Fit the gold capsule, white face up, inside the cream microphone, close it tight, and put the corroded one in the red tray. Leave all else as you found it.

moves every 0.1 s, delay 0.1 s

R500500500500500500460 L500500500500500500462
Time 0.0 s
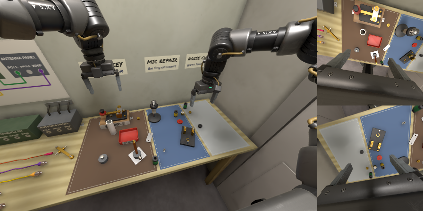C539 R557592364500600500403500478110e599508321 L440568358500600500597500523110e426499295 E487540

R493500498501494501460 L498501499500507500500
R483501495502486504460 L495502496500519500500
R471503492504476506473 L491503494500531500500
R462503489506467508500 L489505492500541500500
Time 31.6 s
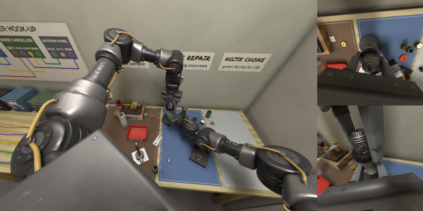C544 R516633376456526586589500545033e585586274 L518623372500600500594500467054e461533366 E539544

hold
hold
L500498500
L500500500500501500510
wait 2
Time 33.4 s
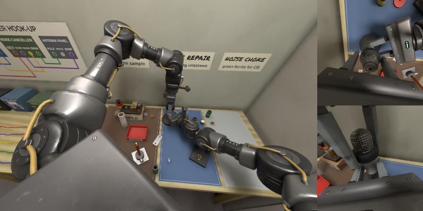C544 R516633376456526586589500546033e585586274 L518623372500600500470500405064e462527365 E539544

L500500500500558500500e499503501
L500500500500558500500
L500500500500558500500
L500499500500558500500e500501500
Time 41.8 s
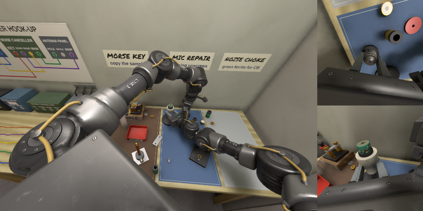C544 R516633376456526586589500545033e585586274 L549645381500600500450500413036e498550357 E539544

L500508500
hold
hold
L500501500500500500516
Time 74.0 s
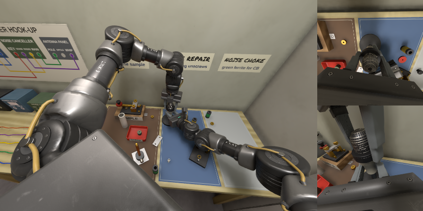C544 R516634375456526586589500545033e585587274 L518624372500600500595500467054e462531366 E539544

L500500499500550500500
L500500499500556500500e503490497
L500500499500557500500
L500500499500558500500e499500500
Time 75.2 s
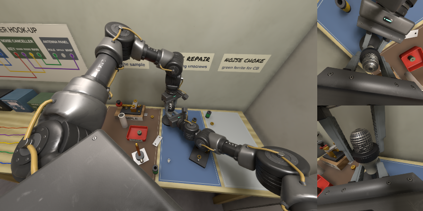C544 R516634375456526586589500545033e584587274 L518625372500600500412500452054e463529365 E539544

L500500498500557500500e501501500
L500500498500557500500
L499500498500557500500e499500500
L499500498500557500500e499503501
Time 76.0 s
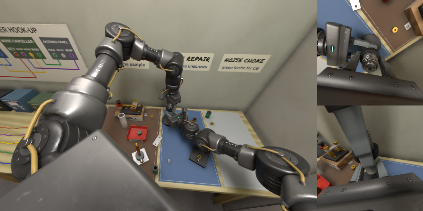C544 R516634375456526586589500545033e584587274 L518625372500600500457500590054e463529365 E539544

L499501499500557500500e500501500
L499501499500558500500
L499501499500557500500
L499501499500557500500e498503501
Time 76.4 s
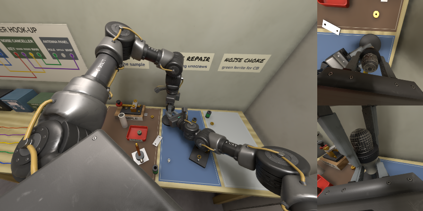C544 R516634376456526586589500545033e584587274 L518625372500600500526500597054e463528365 E539544

L499501499500557500500
L499501499500557500500
L499501499500557500500
L499501499500557500500e504490497
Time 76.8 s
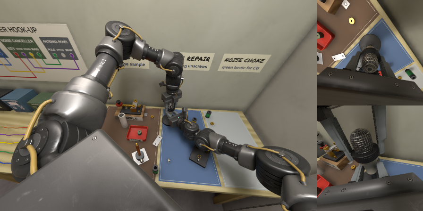C544 R516634375456526586589500545033e585587274 L518625372500600500588500548054e463528365 E539544

L499501500500545500500e506483494
L499501500500523500500
hold
hold
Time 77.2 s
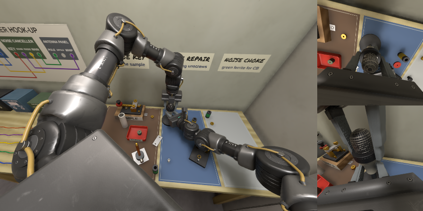C544 R516634376456526586589500545033e584587274 L518625372500600500599500490054e465523363 E539544

hold
L500501500500500500510
hold
hold
hold
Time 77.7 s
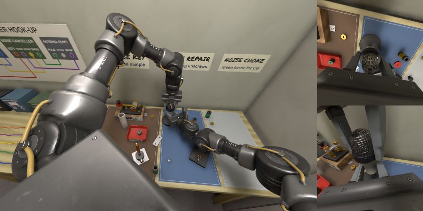C544 R516634376456526586589500545033e584587274 L518625372500600500599500488054e466523363 E539544

hold
L500499500
L500499500500487500500
L500500500500466500500e493513505
L500500500500450500500
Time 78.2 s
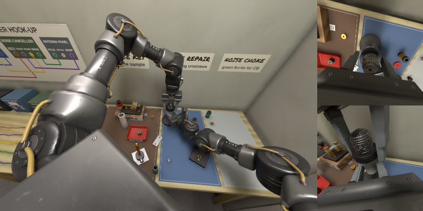C544 R516634376456526586589500545033e585587274 L518625372500600500599500490064e465523363 E539544

L499500500500444500500
L500499499500443500500
L500500499500443500500
L500500500500444500500
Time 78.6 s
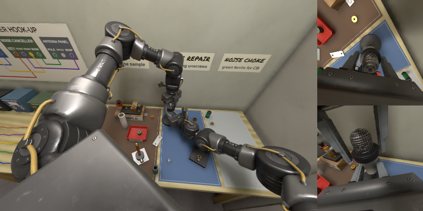C544 R516634376456526586589500545033e585587274 L518625372500600500576500565064e463529365 E539544

L500501500500444500500e498506502
L500500500500443500500
L500500500500444500500e499503501
L500500500500443500500
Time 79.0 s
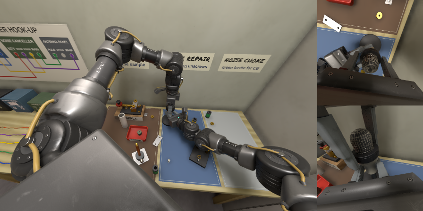C544 R516634376456526586589500545033e584587274 L518625372500600500507500600064e461532366 E539544

L500499500500443500500
L500500500500443500500e499506501
L500500500500443500500e501502500
L501500500500443500500e503497499
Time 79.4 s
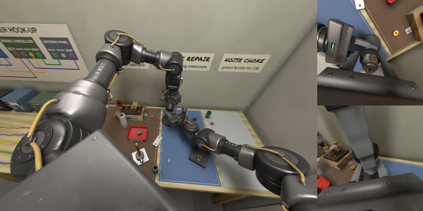C544 R516634375456526586589500545033e585587274 L517625372500600500432500573064e461534367 E539544

L500499500500443500500e502496499
L499500500500443500500
L500500499500443500500e499504501
L500500500500443500500e503497499
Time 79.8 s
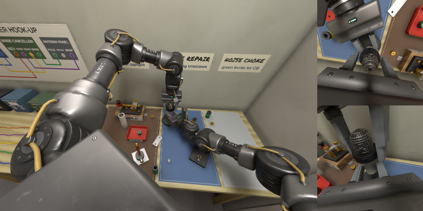C544 R516634376456526586589500545033e584587274 L518625372500600500400500501064e461534367 E539544

L501499500500443500500
L500499500500443500500e500501500
L499501500499443500500e501497499
L500500500500443500500
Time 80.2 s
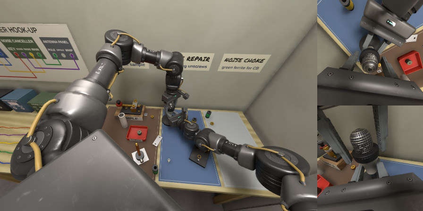C544 R516634376456526586589500545033e584587274 L518625372500600500430500429064e461534367 E539544

L500499499500443500500
L500500499500443500500e500500500
L499501500500444500500e502495499
L500499500500443500500
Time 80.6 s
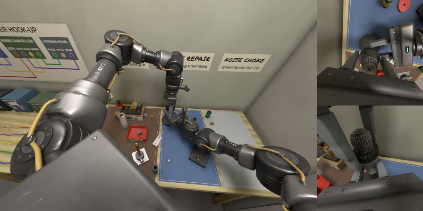C544 R516634376456526586589500545033e585587274 L517625372500600500503500400064e461534367 E539544

L500499500500444500500
L500500501500443500500e498504501
L500500500500443500500e501496499
L500500500500455500500
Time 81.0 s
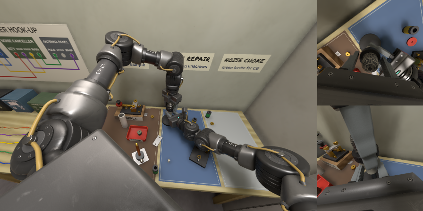C544 R516634376456526586589500545033e585587274 L518625372500600500567500426064e461535367 E539544

L501500499500478499500
L500500500500493499500
hold
L500500500500500500460
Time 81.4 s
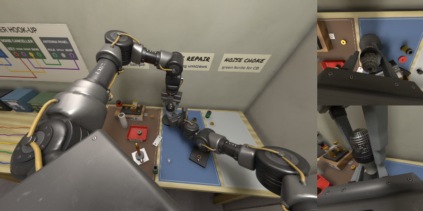C544 R516634375456526586589500545033e585587274 L518625372500600500595500469064e461534367 E539544

L500500500500501500460
L500500500500501500460
L500500500500500500490
L500500500500512500490
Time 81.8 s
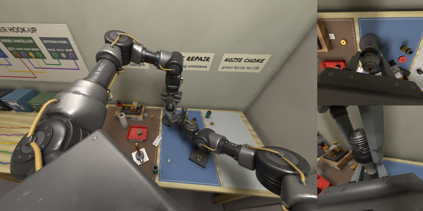C544 R516634376456526586589500545033e584587274 L518625372500600500595500469054e460534367 E539544

L500500500500534500490
L500500500500550500500e503492498
L500500500500555500500
L500500500500557500500
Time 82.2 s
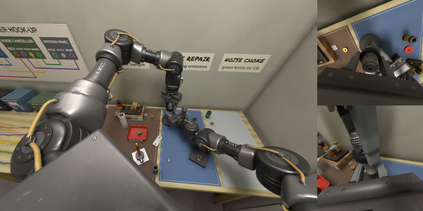C544 R516634376456526586589500545033e585587274 L518625372500600500581500441054e461533367 E539544

L500500500500558500500e504490497
L500500499500556500500
L501500499500557500500
L501500499500557500500e501500500
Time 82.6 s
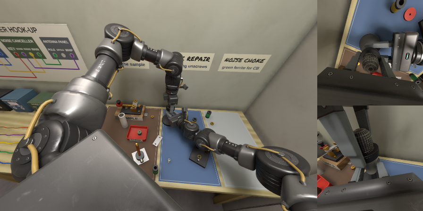C544 R516634376456526586589500545033e585587274 L517625372500600500504500400054e462529366 E539544

L501500499500557500500
L501500498500558500500
L500500498500557500500e499503501
L500500498500557500500
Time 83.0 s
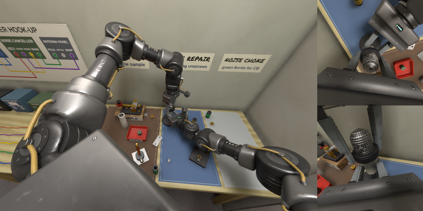C544 R516634375456526586589500545033e585587274 L518625372500600500438500422054e463528365 E539544

L500500498500557500500
L500500498500557500500e500500500
L500500498500558500500
L500500498500557500500
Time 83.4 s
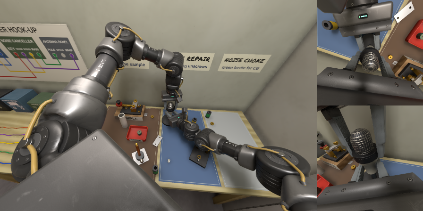C544 R516634375456526586589500545033e585587274 L518625372500600500400500501054e463529365 E539544

L499500498500557500500e498502501
L499500498500557499500
L499500498500557500500
L499500498500556500500e499501500
